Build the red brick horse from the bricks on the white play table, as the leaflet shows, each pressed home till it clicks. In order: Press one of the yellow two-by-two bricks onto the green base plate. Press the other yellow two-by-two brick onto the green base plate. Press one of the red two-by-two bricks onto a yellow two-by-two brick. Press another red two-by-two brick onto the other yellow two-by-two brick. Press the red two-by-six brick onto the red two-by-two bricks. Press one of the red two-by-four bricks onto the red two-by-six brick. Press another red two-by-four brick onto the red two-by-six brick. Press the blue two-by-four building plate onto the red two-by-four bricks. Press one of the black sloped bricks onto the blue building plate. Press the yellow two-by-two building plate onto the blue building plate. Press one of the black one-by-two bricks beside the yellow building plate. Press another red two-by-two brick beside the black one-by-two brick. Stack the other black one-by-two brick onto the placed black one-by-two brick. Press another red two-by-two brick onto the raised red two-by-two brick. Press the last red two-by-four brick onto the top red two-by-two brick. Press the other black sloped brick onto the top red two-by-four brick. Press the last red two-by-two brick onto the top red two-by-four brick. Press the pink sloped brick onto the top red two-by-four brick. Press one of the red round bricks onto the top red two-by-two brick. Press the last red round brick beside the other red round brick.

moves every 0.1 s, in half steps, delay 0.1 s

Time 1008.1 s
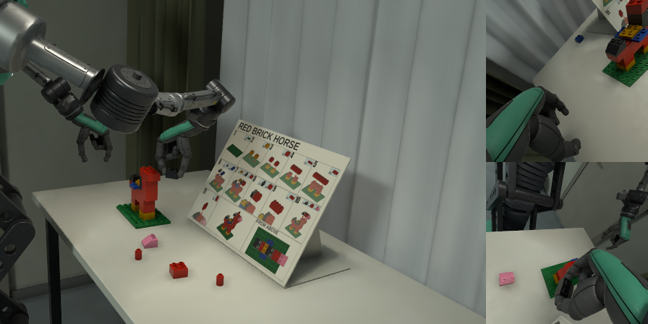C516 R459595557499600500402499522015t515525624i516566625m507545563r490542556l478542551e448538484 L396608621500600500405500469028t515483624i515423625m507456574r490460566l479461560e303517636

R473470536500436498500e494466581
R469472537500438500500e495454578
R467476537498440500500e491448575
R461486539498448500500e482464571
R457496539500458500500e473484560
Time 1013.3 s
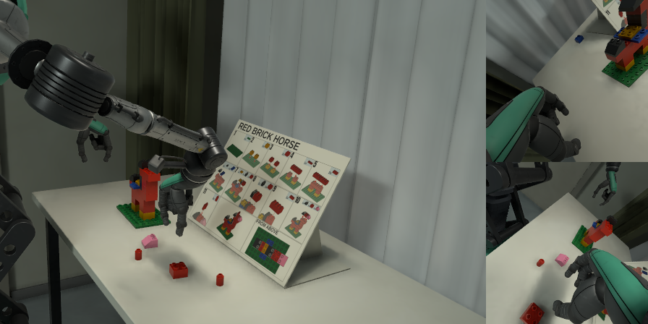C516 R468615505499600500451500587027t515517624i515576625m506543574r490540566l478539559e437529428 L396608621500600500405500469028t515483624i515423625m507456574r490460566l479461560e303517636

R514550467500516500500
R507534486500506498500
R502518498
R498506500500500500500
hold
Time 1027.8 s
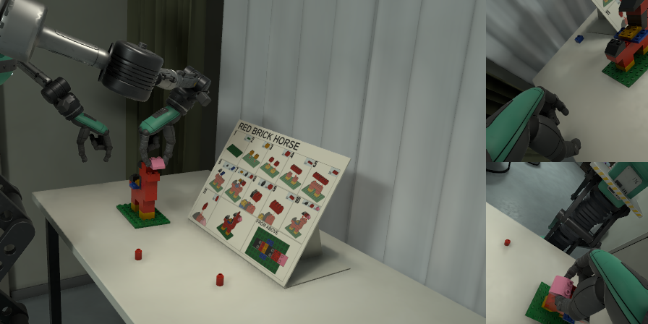C516 R449593562501600502412502453016t515525624i515566625m507545563r490542556l478542551e447530498 L396608621500600500405500469028t515483624i515423625m507456574r490460566l479461560e303516636

R491518504
R494512501
R496508501
R496506501
hold
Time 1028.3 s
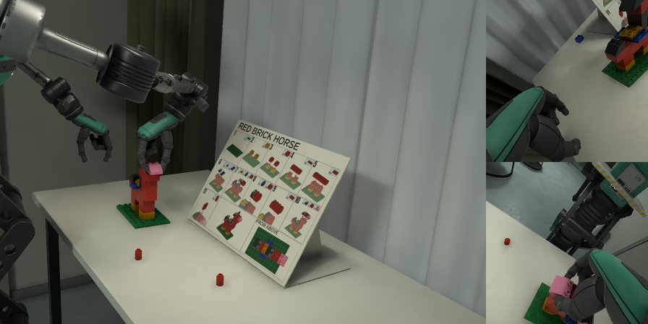C516 R448596563500600500413500451016t515525624i515566625m507545563r490542556l478542551e445531502 L396608621500600500405500469028t515483624i515423625m507456574r490460566l479461560e303516636

hold
R500504500e502494500
R500508500
R500512500
R500514500
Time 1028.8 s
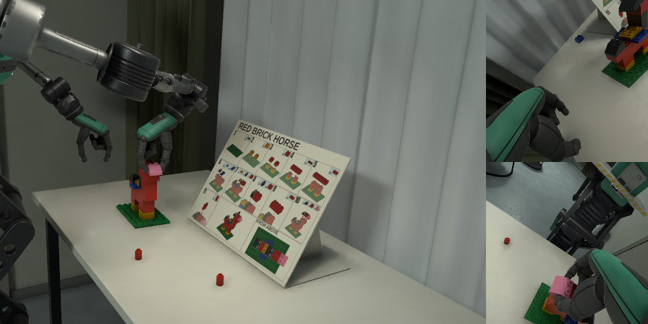C516 R448597563500600500413500451015t515525624i515566625m507545563r490542556l478542551e445531502 L396608621500600500405500469028t515483624i515423625m507456574r490460566l479461560e303516636

R500512500
hold
hold
R502506500t501507499i501493499
R500500500t499500500i500499500
R500500500t500499500i500501500
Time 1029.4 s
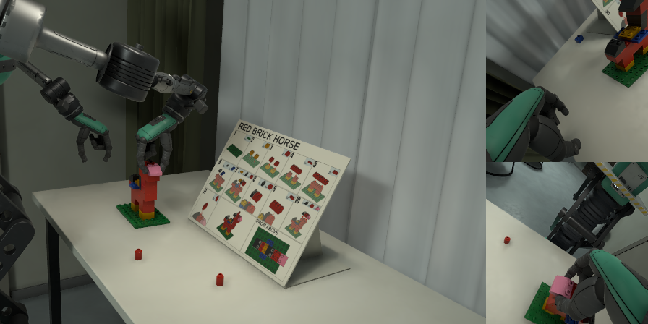C516 R447598563500600500413500451016t515525624i515567625m507545563r490542556l478542551e445531502 L396608621500600500405500469028t515483624i515423625m507456574r490460566l479461560e303517636

R500500500t500498500i500501500
R500492500t500498500i500502500
R500484500t500497500i500502500
R500472500t500493500i500508500m500499504r500500503l500499503
R500464500t500494500m500499506r500499504
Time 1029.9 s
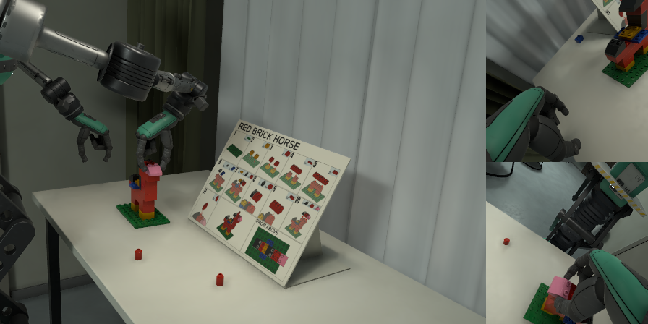C516 R447595563500600500413500451021t515521624i515570625m507545563r490542556l478542551e445530502 L396608621500600500405500469028t515483624i515423625m507456574r490460566l479461560e303517636

R502460498i500506500r500498507l501498506
R500462498m500500506l500499503e513476493
R500476500m499500506r500500504l500500503
Rr500500502l500500502
R500498500r500500502
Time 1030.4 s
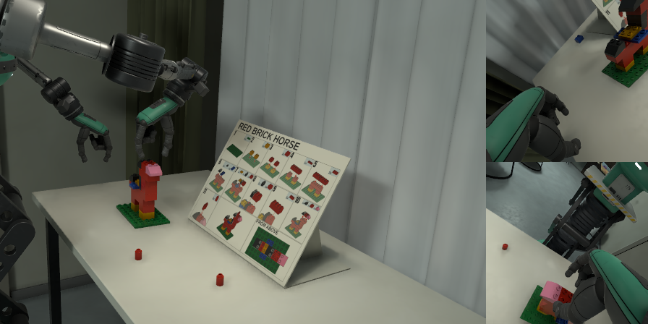C516 R448587563500600500413500451029t515516624i515577625m506544572r490541563l478540557e448526500 L396608621500600500405500469028t515483624i515423625m507456574r490460566l479461560e303517636

Rm500500501
Ri500501500r500500501l501500501
Rt500497501i501505501m500500505r500500501
Rt500489502i503513502m499505523
Rt500479500i505522500m499528544l500499501
Rt500476498i504521498m500551544
Rt500482497i505515497m501552528
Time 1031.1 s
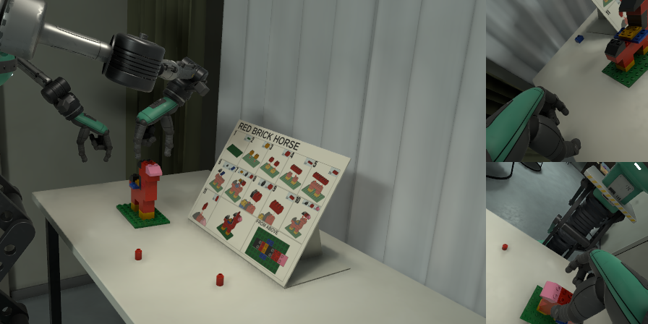C516 R447587563500600500413500451048t515506626i518590627m505548597r490541566l479540559e448526500 L396608621500600500405500469028t515483624i515423625m507456574r490460566l479461560e303517636

Ri504508499m501538509
Rm501519501l501500500
hold
hold
hold
